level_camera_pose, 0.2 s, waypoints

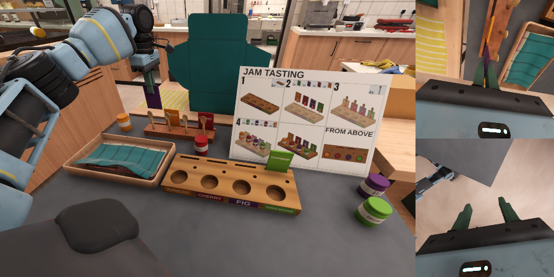R 386 254 -140, 1 100 1, 90 -1 43, 60. L -205 241 601, -1 100 0, -20 -1 -98, 5. Base. Head 40 38. Camera 418, 0 62 79, 100 0 0
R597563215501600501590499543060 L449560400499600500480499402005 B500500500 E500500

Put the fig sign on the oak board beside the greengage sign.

R596563215 L449554397499600500480499402000
